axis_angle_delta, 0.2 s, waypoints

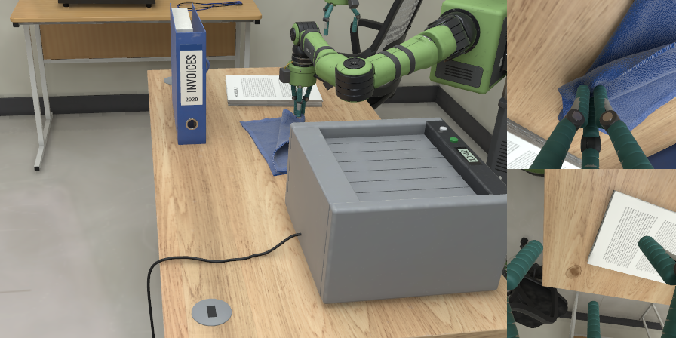R 473 54 226, 0 0 -100, 0 100 0, 102. L 411 340 68, 0 0 -100, -43 90 0, 6. Camera -484 1851 839, 50 -72 -48, -81 -58 4

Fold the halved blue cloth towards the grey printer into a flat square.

right position: 0.1 0.0 0.0; gripper: 10.2
left position: 3.2 1.5 -1.5; rotation: -0.62 0.78 0.01 0.2; gripper: 0.6
